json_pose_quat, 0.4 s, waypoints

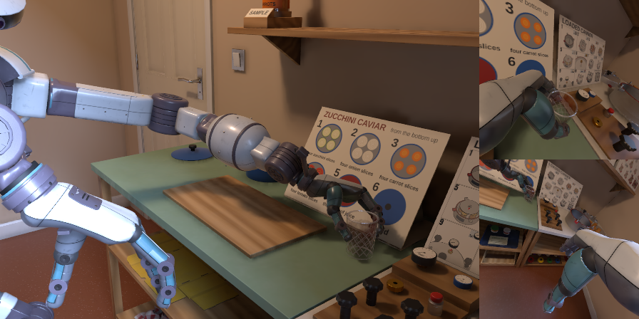R 490 -490 186, 0 0 -100, 100 0 0, 119, tips 21 -14 152, 30 130 154, 6 130 155. L 997 -134 61, 16 -77 -61, -98 -21 0, 58, tips 21 -16 153, 30 -94 154, 6 -96 155. Base. Camera 608 -1015 543, 11 94 -32, 99 -12 0
{"right": {"position": [0.490, -0.490, 0.186], "rotation": [0.000, 0.707, 0.707, 0.000], "gripper": 0.119, "thumb": [0.021, -0.014, 0.152], "index": [0.030, 0.130, 0.154], "middle": [0.006, 0.130, 0.155]}, "left": {"position": [0.997, -0.134, 0.061], "rotation": [0.276, 0.698, -0.566, 0.341], "gripper": 0.058, "thumb": [0.021, -0.016, 0.153], "index": [0.030, -0.094, 0.154], "middle": [0.006, -0.096, 0.155]}, "base": [0.000, 0.000, 0.000]}

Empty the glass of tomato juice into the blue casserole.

{"right": {"position": [0.491, -0.491, 0.186]}, "left": {"position": [0.997, -0.134, 0.062], "gripper": 0.043, "thumb": [0.023, -0.034, 0.151], "index": [0.030, -0.083, 0.153], "middle": [0.006, -0.089, 0.153]}}
